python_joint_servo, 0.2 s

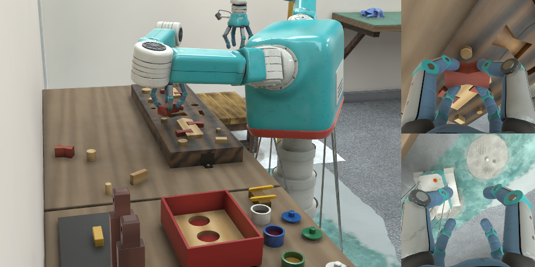R joints 105 107 -80 131 -66 92 8, 342 -382 181, -1 -1 -100, -79 -61 2, 60, tips 0 -36 123, 36 0 123, 0 37 123, -37 0 124. L joints 83 69 -60 131 -80 94 20, 379 221 106, -1 0 -100, 48 -87 -1, 38, tips 0 26 122, 25 0 122, 0 -25 122, -25 0 122. Torso joints 317. Base. Camera -213 1623 599, 31 -88 -36, -94 -34 3
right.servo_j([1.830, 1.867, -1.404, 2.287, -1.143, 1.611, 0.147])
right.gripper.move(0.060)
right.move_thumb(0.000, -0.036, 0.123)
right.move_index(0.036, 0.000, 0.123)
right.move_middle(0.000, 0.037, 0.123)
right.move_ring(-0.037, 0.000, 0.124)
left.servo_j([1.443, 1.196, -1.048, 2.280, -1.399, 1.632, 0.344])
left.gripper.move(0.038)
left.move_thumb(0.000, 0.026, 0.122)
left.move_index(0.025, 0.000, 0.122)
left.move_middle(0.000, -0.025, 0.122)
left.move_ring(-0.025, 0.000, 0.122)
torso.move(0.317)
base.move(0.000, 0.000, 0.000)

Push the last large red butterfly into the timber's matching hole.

right.servo_j([1.829, 1.867, -1.404, 2.286, -1.143, 1.611, 0.146])
right.move_thumb(0.000, -0.037, 0.123)
right.move_index(0.037, 0.000, 0.124)
right.move_ring(-0.037, 0.000, 0.123)
left.servo_j([1.485, 1.033, -1.063, 2.223, -1.427, 1.660, 0.161])
left.gripper.move(0.023)
left.move_thumb(0.000, -0.005, 0.103)
left.move_index(-0.017, 0.000, 0.090)
left.move_middle(0.000, 0.016, 0.090)
left.move_ring(0.017, 0.000, 0.089)
